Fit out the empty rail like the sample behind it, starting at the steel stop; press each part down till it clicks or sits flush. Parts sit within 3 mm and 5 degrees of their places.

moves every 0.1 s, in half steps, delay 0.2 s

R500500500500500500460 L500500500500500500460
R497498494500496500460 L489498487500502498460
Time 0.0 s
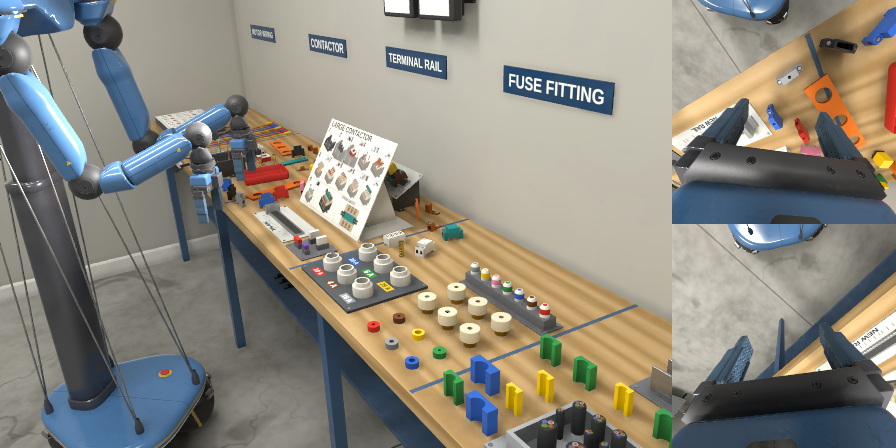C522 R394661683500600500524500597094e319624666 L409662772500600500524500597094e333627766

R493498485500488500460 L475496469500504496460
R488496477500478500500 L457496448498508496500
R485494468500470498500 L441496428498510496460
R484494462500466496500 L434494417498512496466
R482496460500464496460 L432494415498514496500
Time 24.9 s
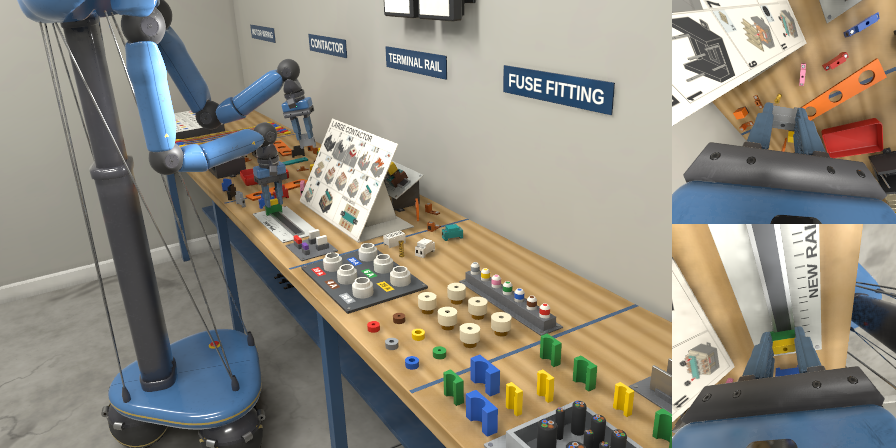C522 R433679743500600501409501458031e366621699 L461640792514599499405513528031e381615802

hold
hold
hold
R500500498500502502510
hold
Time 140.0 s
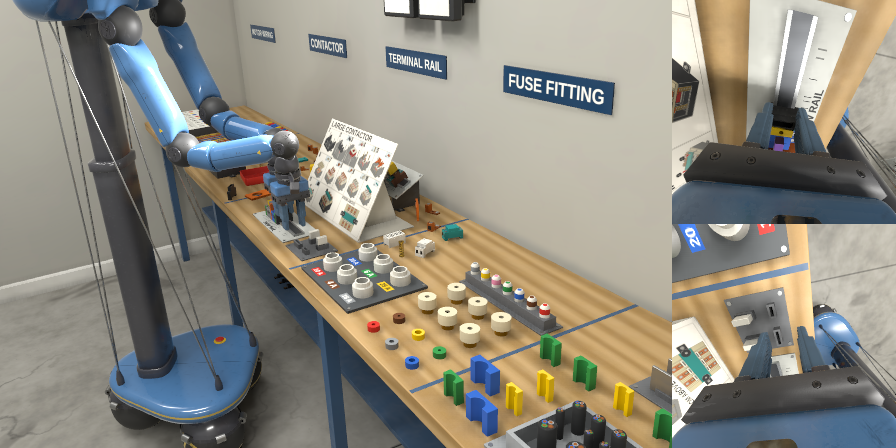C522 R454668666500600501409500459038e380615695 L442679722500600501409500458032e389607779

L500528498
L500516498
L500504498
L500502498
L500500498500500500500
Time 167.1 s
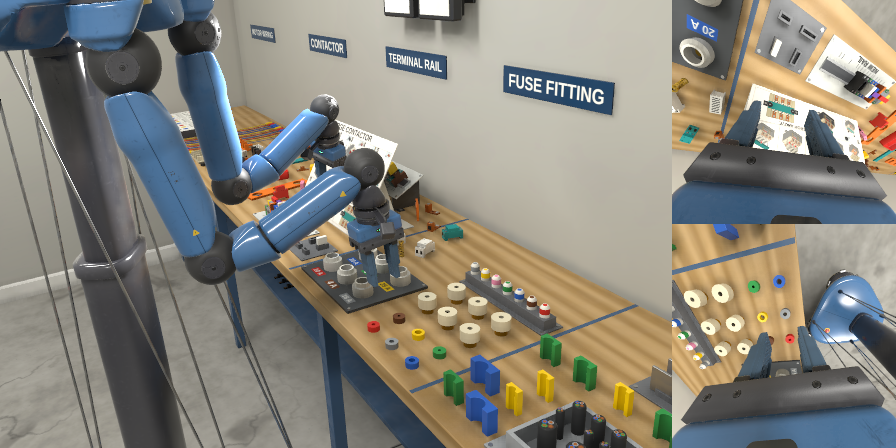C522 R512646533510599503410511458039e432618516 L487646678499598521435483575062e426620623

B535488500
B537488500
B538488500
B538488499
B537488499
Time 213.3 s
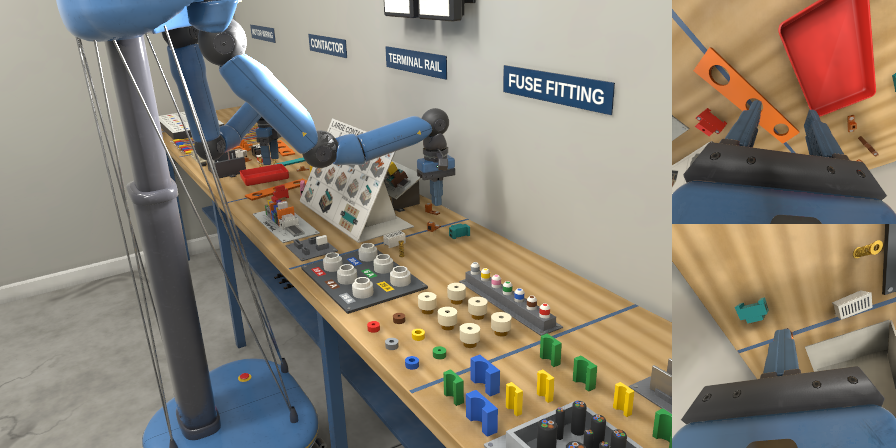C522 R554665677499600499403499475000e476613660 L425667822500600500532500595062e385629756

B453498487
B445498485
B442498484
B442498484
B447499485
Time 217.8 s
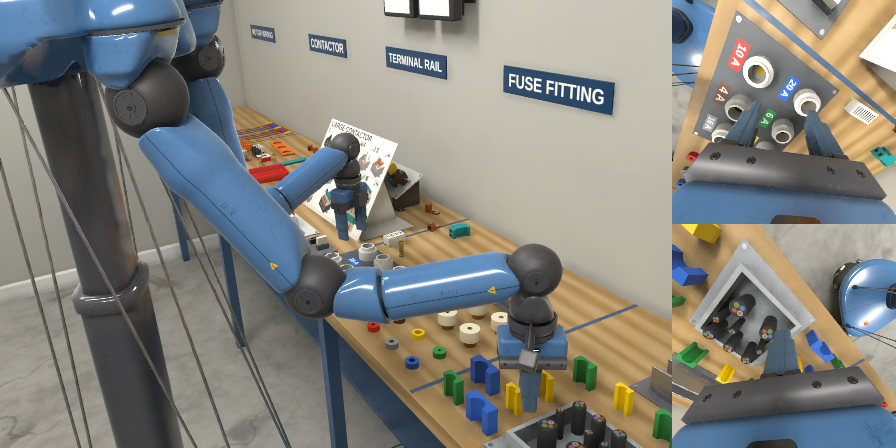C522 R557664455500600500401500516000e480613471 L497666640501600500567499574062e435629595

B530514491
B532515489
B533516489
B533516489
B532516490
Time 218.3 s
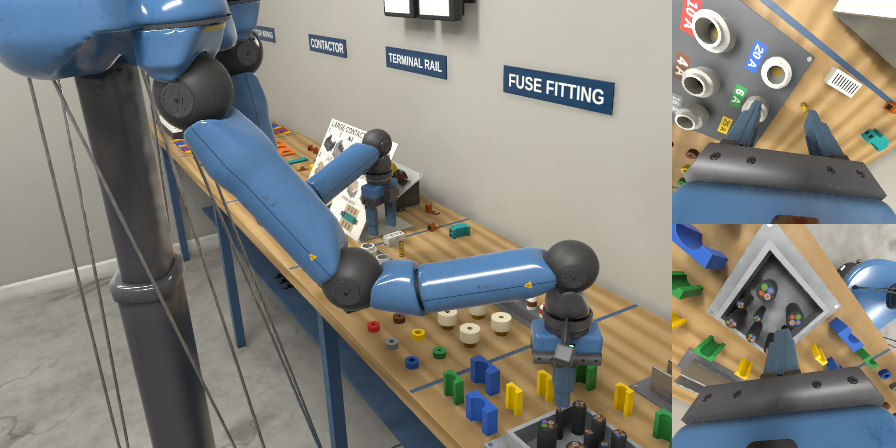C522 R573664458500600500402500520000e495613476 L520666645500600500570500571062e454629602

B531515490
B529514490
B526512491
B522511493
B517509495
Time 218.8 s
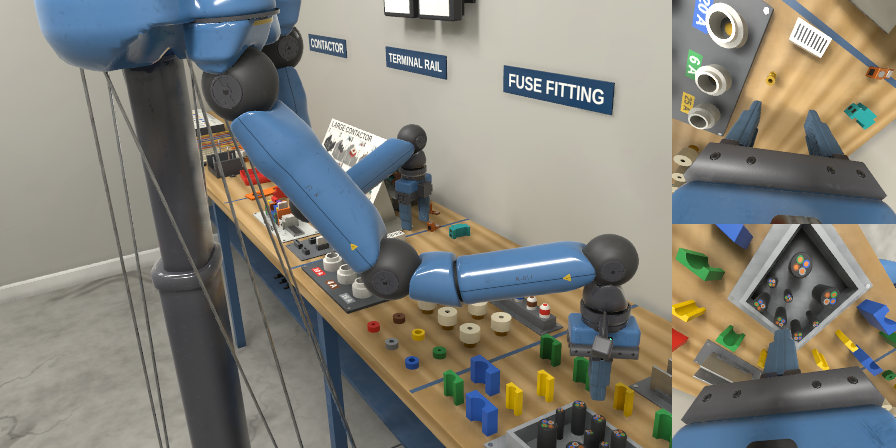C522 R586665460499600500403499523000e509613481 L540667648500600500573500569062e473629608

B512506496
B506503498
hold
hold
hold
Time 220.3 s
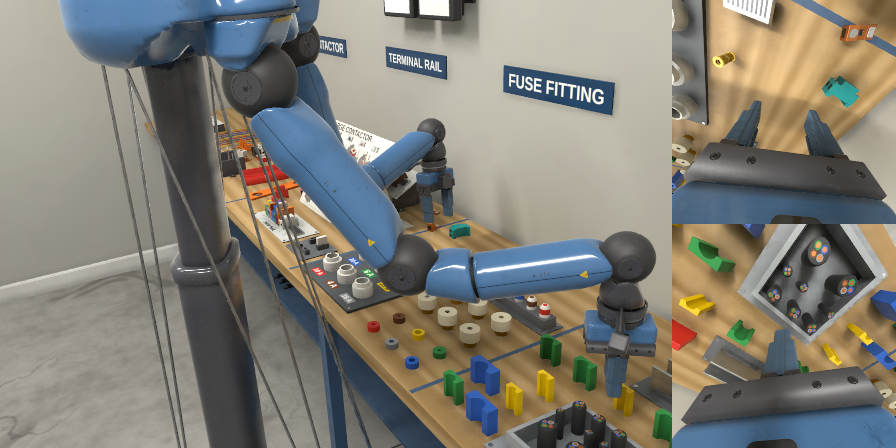C522 R590664460500600500403500524000e514613483 L557668660506597479585506552062e491626621

L544502544477522484500
L544502542477520484500
L540502542479520484500
L533500535483516486500
L524500524489510491500
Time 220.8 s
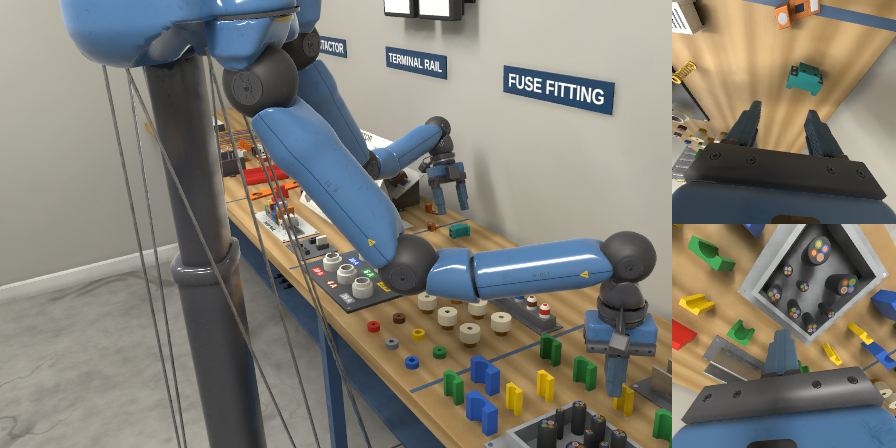C522 R590664460500600500403500524000e514613483 L568669671513590458594503534062e504616639

L511500511494504495500
hold
hold
hold
L500500500
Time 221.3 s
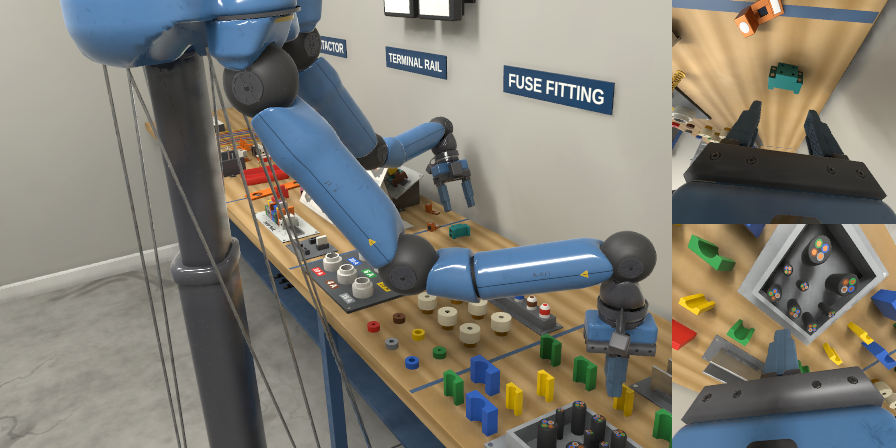C522 R590664460499600500403500524000e514613483 L571669675515587452595500530062e507612645

hold
hold
hold
hold
hold
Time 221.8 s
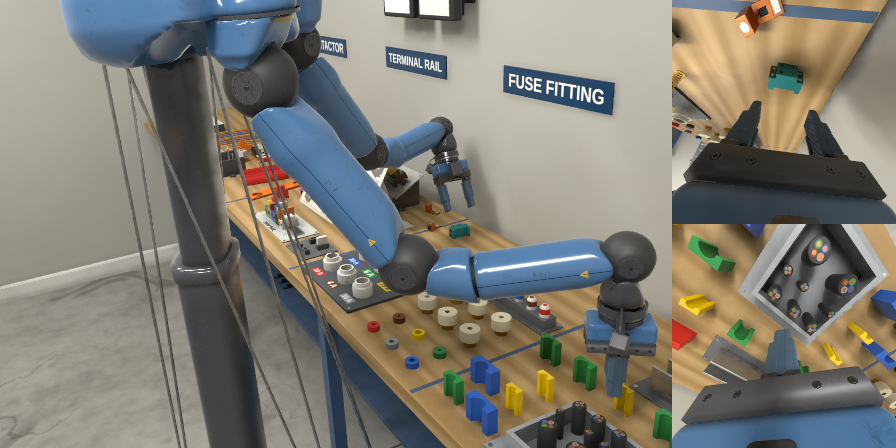C522 R590664460499600500403500524000e514613483 L571669674515587452595500530062e507612645

hold
L498500500
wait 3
L496516500
L494532499500500498500
L496538500
L498538500
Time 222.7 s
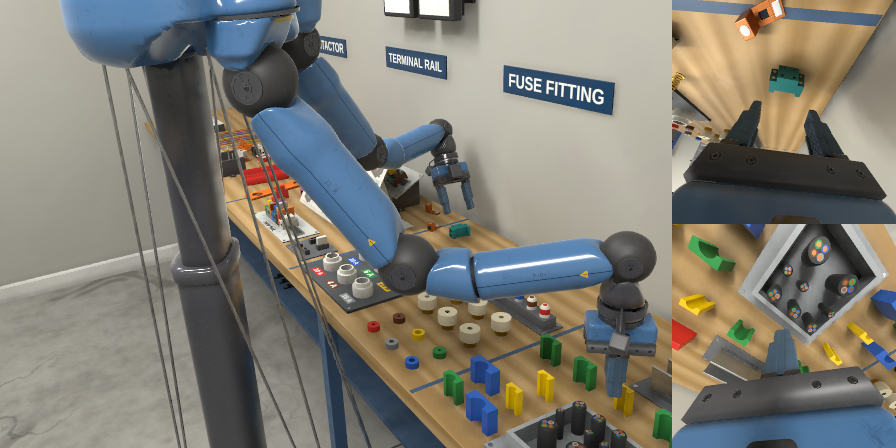C522 R590664460499600500403500524000e514613483 L570674674515586452595500530062e507612644

L498536500
L498534500
L500532500
L500528500
L500516500
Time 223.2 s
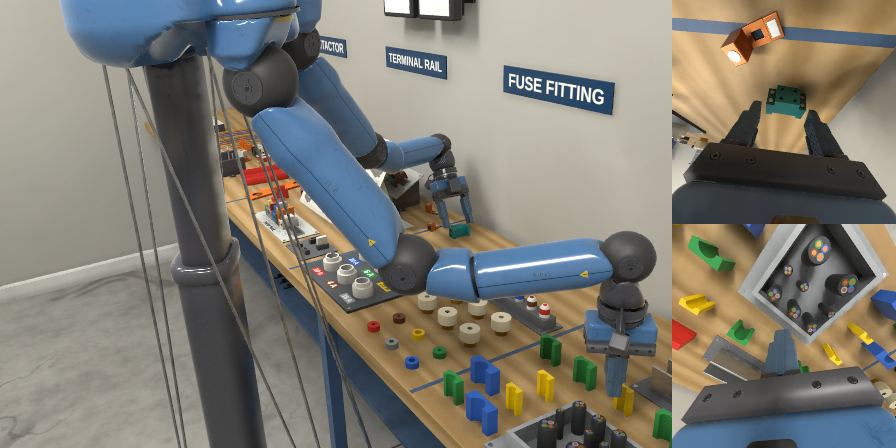C522 R590664460499600500403500524000e514613483 L570683674515586452595500530062e508611646

hold
hold
L500498500500500500460
L500500500500502500460
L500500500500500500460
L500500500500500500500
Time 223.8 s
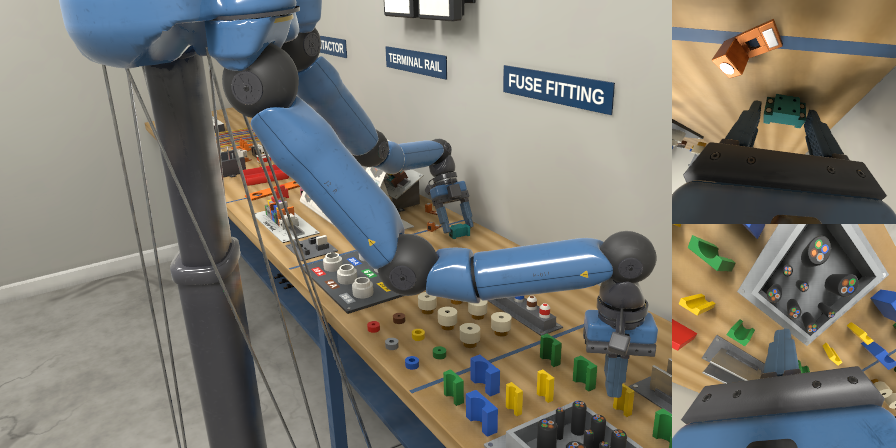C522 R590664460499600500403500524000e514613483 L570685674515586452596499529062e509610647

hold
L498498500500500500490
L498498500500500500490
L500500500500500500490
hold
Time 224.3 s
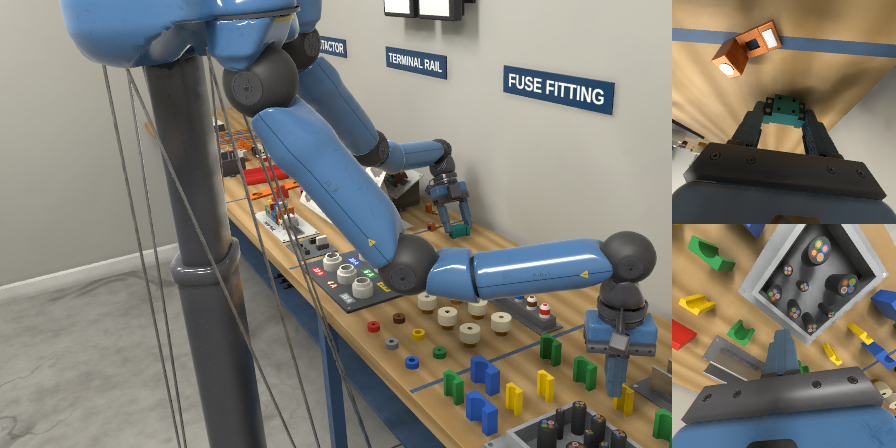C522 R590664460499600500403500524000e514613483 L570685674515586452596500529053e509610646

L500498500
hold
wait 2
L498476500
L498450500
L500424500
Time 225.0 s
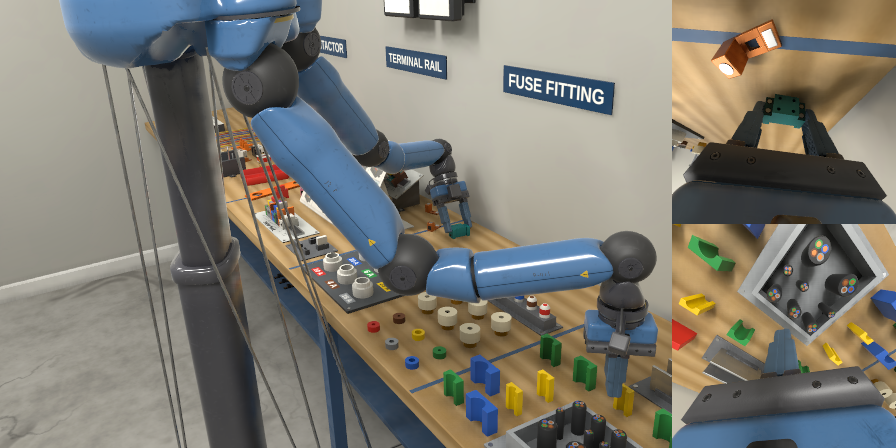C522 R590664460499600500403500524000e514613483 L570681674515587452596499530053e508611646

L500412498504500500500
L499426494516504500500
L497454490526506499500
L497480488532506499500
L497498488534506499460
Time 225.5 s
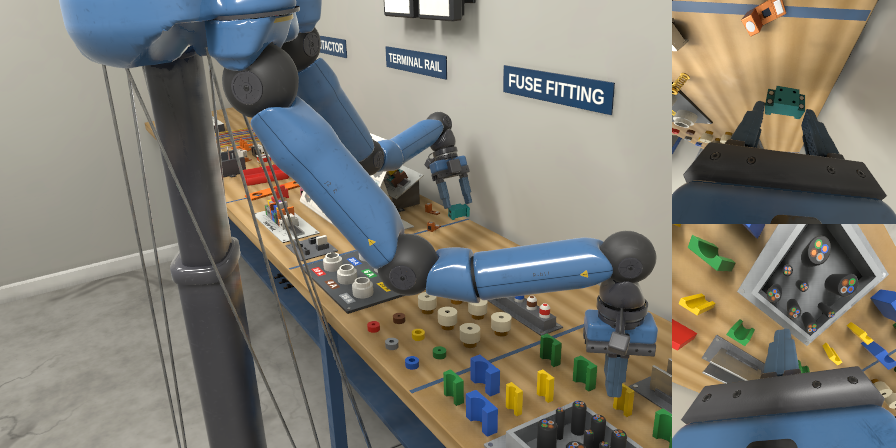C522 R590664460499600500403500524000e514613483 L569664674515592463596495527050e504616639

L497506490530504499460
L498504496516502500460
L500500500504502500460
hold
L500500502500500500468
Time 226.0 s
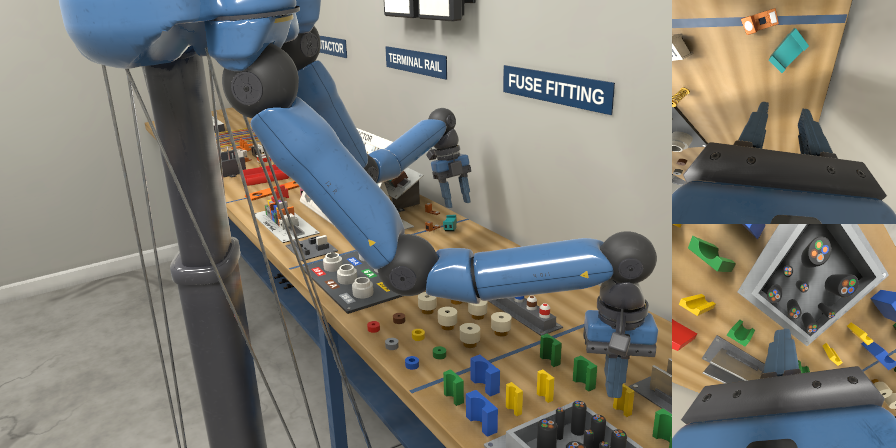C522 R590665460499600500403500524000e514613483 L569664671514597482597490522032e501621631

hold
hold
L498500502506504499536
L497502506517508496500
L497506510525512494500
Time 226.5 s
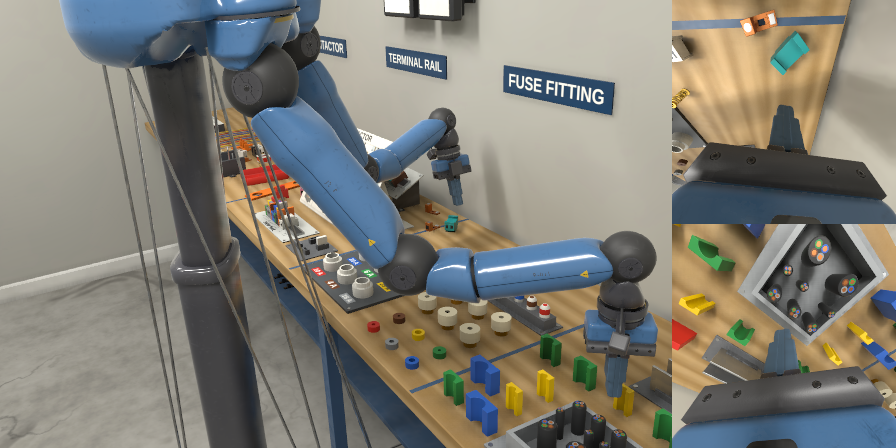C522 R590664460499600500403500524000e514613483 L569664672515598484597489521000e500621630

L497506514529516495500
L496506516531518495500
L496506516533516495500
L499504514533516495500
L497504514532516497500
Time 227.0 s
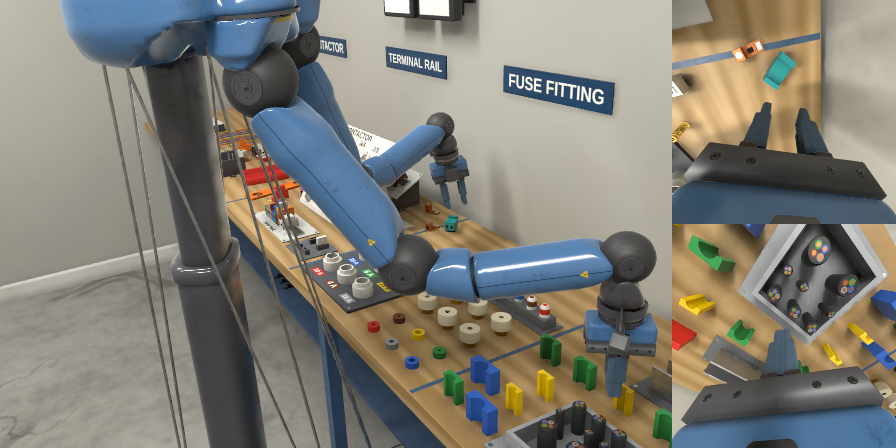C522 R590664460499600500403500524000e514613483 L568666676519598509598481502036e495625623

L494504516534516499500
L496504516534516499500
L497504514534516499500
L497504514534516501500
L497502514534514503500
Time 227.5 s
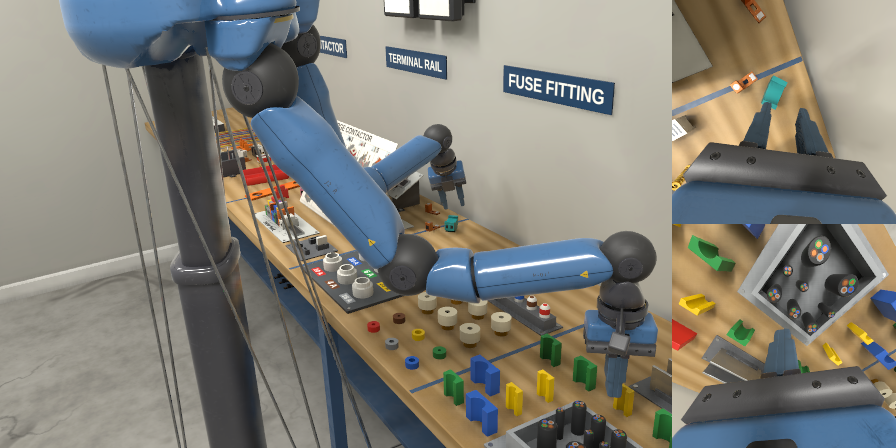C522 R590664460499600500403500524000e514613483 L567667680524590536597483480036e487628616

L497502514534514503500
L497502514534514503500
L495504514532512505500
L497502510526510505500
L497500506518506502500
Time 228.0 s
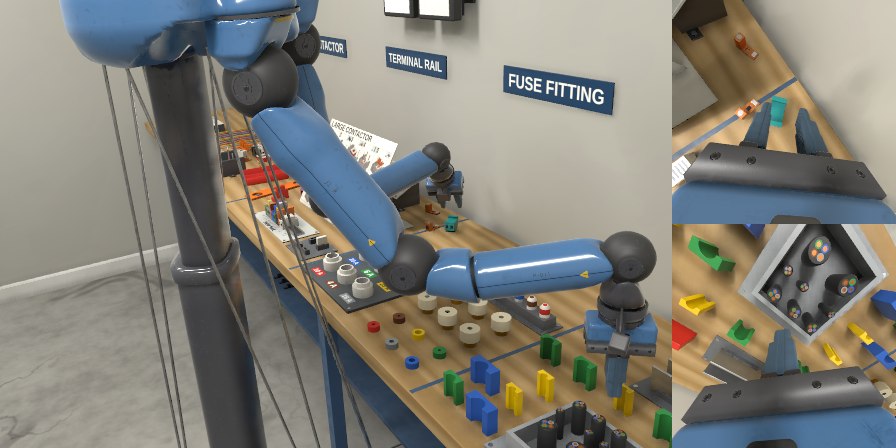C522 R590664460499600500403500524000e514613483 L566668684527576560593496464036e481629611

L498498504510502501500
L500500502
hold
hold
hold
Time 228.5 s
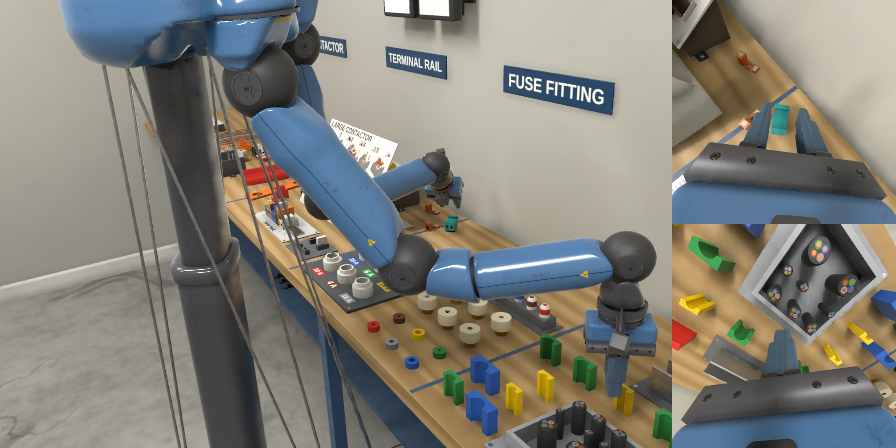C522 R590664460499600500403500524000e514613483 L566668685527571565592500461036e479629610

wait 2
L498516498
L496534498
L498540500
L498538500
L500536500
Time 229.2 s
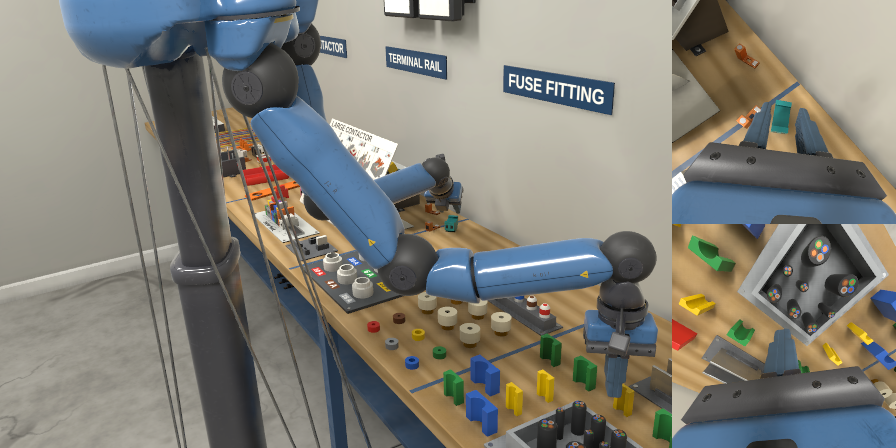C522 R590664460499600500403500524000e514613483 L566675684527571565592500461036e479629609

L500536498500502500500
L500532498
L498528500
L500516500
hold
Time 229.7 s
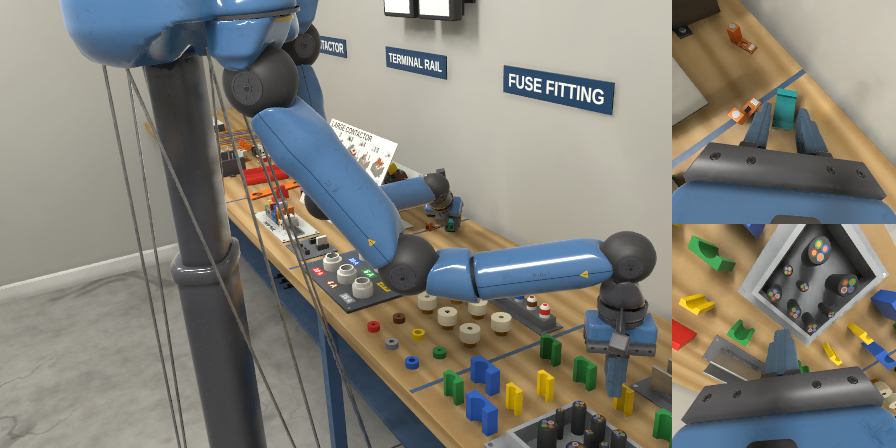C522 R590664460499600500403500524000e514613483 L566684684528571565592500460036e479629610

hold
L500498500498500500464
hold
hold
hold
hold
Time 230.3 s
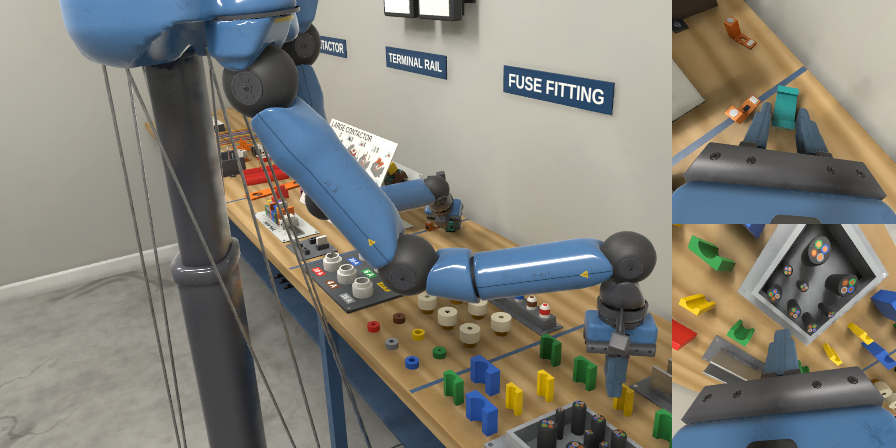C522 R590664460499600500403500524000e514613483 L566684684528571564592500460028e479629610

hold
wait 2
L498478500
L498454500
L498430496496498500500
L499416490492498497500
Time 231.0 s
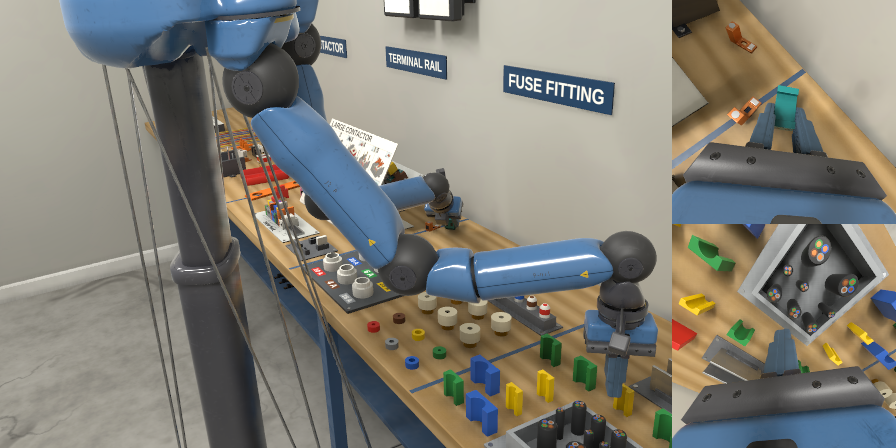C522 R590664460499600500403500524000e514613483 L566679684528571564592500460028e479629609

L502438480480496496500
L501468470470492495500
L504486464467492493500
L504496464467492493500
L502498464466492495500
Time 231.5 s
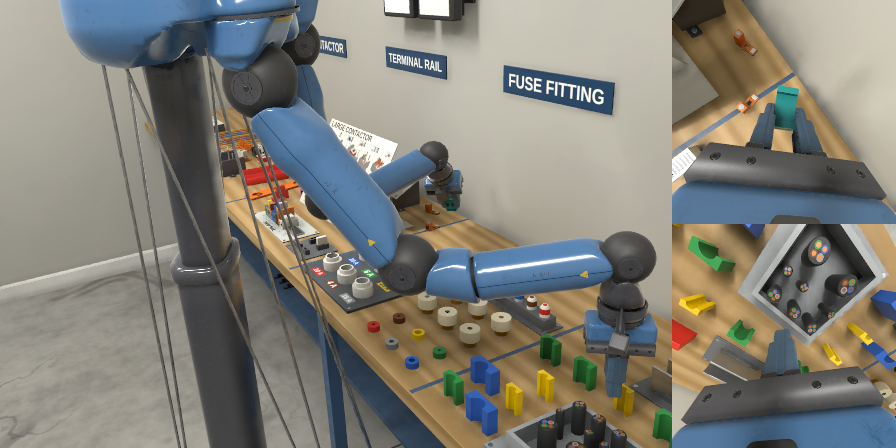C522 R590664460499600500403500524000e514613483 L566666677529582550593488466028e480629610

L502496462466492497500
L502496462466490497500
L502498464466490497500
L502496464466490499500
L502496462466490501500
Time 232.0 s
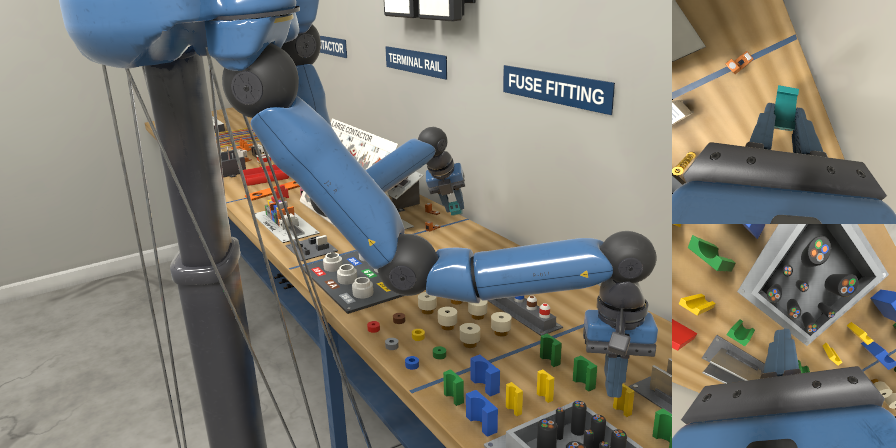C522 R590664460499600500403500524000e514613483 L567665666529593521595474483028e483629613

L500496462466490501500
L502494462466490499500
L502494462466490501500
L500494464466490503500
L500492464466490503500
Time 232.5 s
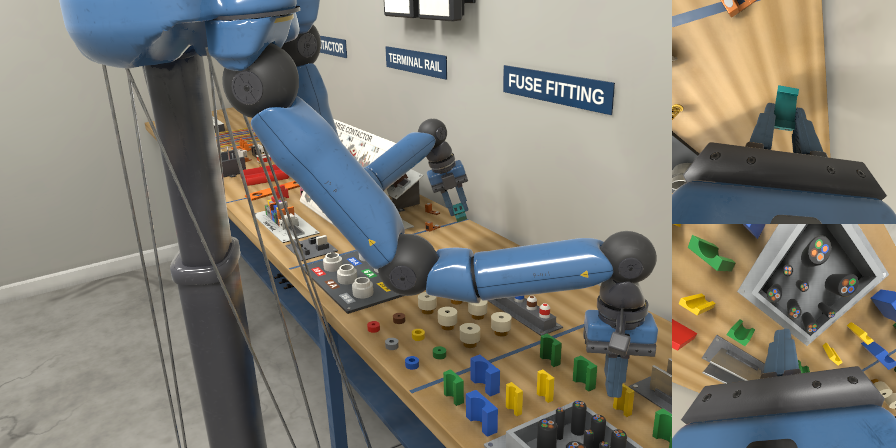C522 R590664460499600500403500524000e514613483 L567664655528596492596472502028e487628616

L502492462466490503500
L502494462467490505500
L500492464467490505500
L500492464465490505500
L502490462465492507500
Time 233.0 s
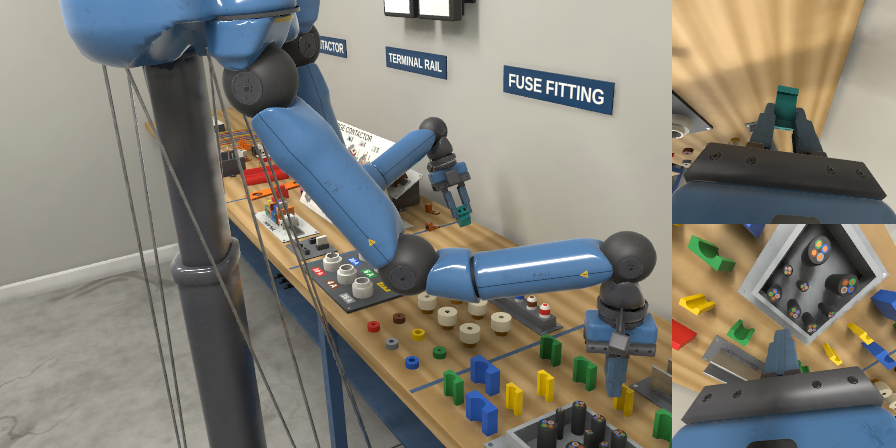C522 R590665460499600500403500524000e514613483 L567662645527589464596479520028e489627619

L502490462467492507500
L500492464467492507500
L500498464467492509500
L501510466469492509500
L500540476477494506500
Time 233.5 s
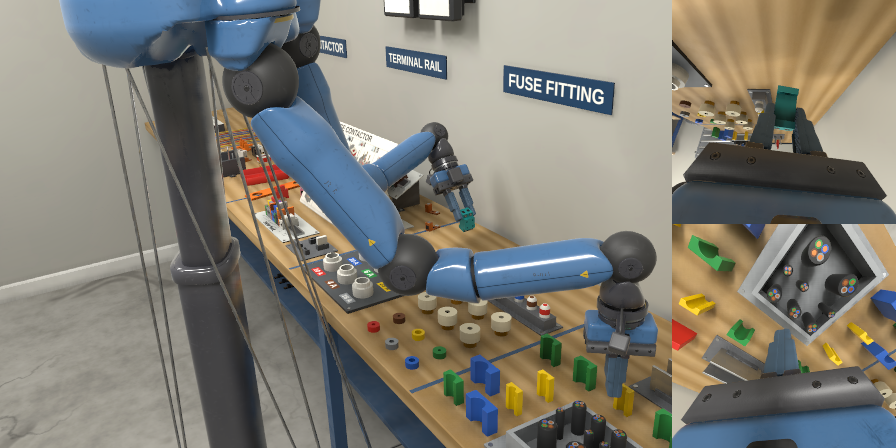C522 R590664460499600500403500524000e514613483 L568661634524576439595495532028e491626621

L499566488488498503500
L498566496
L500550500500500500500
L500528500
hold
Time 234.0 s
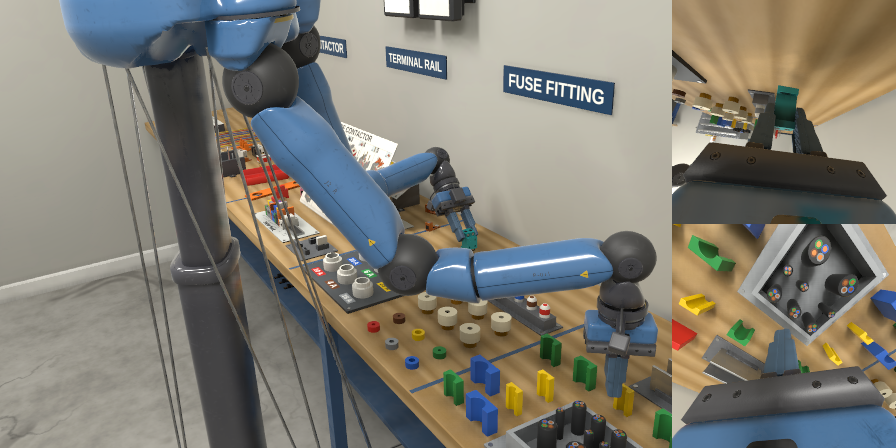C522 R590664460499600500403500524000e514613483 L568676632524570433594500533028e492626622

hold
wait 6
L500498502
hold
hold
hold
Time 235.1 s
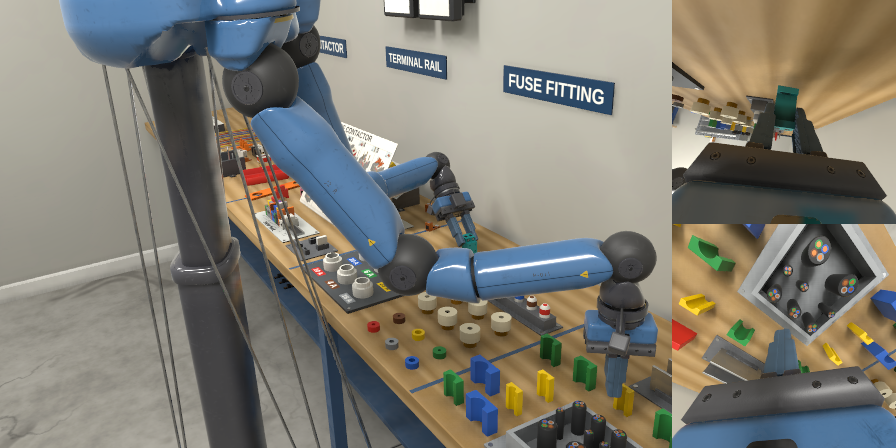C522 R590664460499600500403500524000e514613483 L568676632524571433594500533028e492626622

L500512500498498500500
L500524498
L500522500
L500514500
L500506500
L500502500
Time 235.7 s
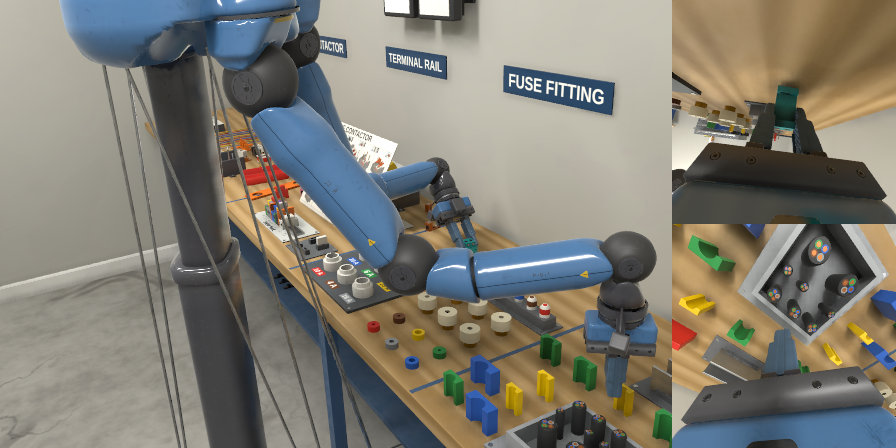C522 R590664460499600500403500524000e514613483 L568680632524570433594500534028e492625622

hold
hold
L500500500500500500512
hold
hold
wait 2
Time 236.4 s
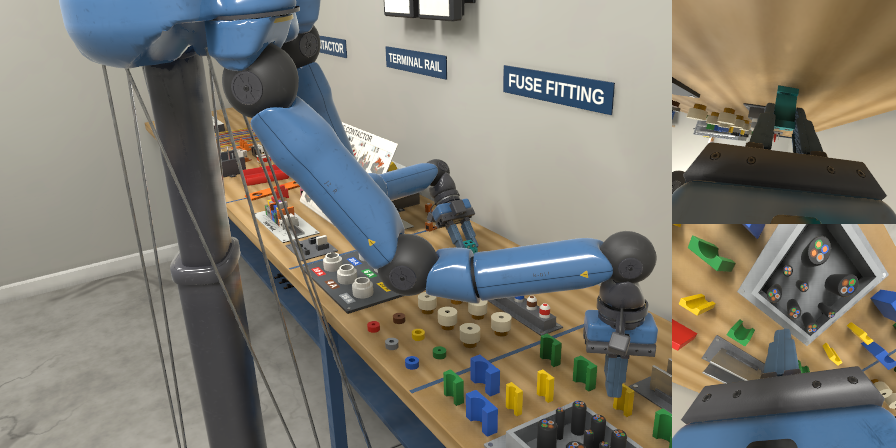C522 R590664460499600500403500524000e514613483 L568681632524570433594500534032e492625622

hold
L500488500
L500466500
L500442500500498498500
L500418500502498498500
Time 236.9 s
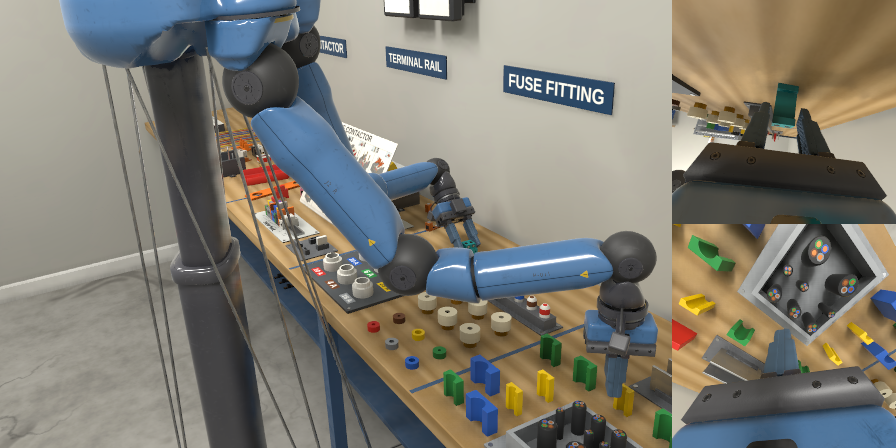C522 R590664460499600500403500524000e514613483 L568676632525570433594500534040e492626622

L498422500510500501497
L498446498522500506500
L500476498529500511500
L500498500531500513500
L500510500533500513500
